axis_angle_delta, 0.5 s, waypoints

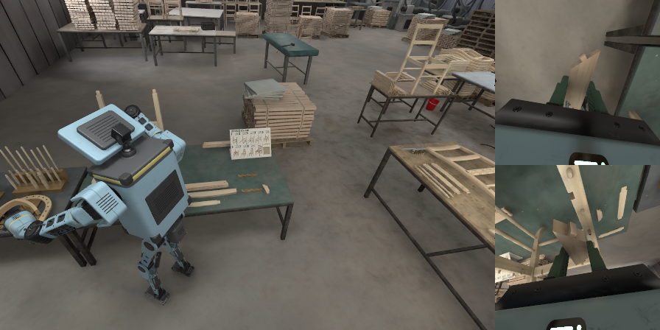R 526 -206 1076, 22 -45 -87, 91 42 1, 34. L 559 378 817, 0 1 -100, 37 -93 0, 34. Base. Camera -867 670 2130, 27 -72 -64, -92 -39 4

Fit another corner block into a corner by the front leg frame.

right position: 0.3 0.1 -0.1; rotation: -0.19 0.96 0.20 0.4; gripper: 0.0
left position: 0.2 0.1 -0.1; rotation: -0.45 0.60 -0.66 0.8; gripper: 2.4
base: 9.5 5.7 -12.9
